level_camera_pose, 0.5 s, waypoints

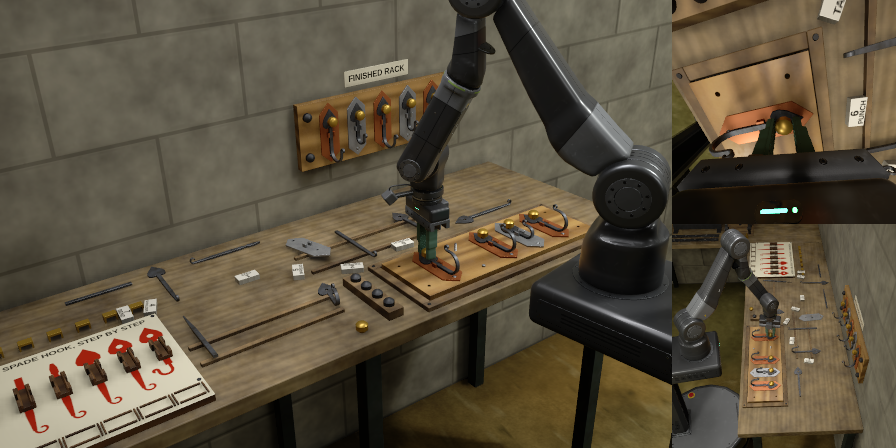R 162 725 1356, 0 100 0, -40 0 92, 24. Base. Camera 1572, -2 43 90, 100 5 0
R540681589500600500460500592024 B500500500

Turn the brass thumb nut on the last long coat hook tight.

R540681589500600500524500597039
